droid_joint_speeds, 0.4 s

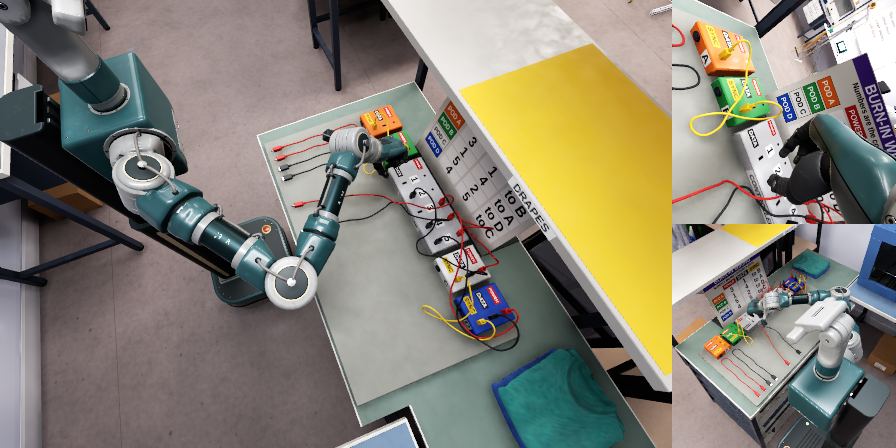R joints 66 55 -69 109 46 -66 21, 595 -188 966, 19 -27 -94, 87 49 3, 13, tips 15 27 124, 15 67 126, 6 43 74, -10 41 66, -22 39 60. Torso joints 705. Base. Camera 324 -592 1723, 9 37 -92, 93 -35 -5

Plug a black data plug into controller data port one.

[-0.06, 0.16, 0.08, 0.05, 1.16, 0.29, -0.78, 0.86, 0.000, 0.000, 0.000, 0.000, 0.000, 0.000, 0.000, 0.000, 0.000, 0.000, 0.000, 0.000, 0.000, 0.000, 0.000, -0.002, 0.000, 0.000, 0.000]
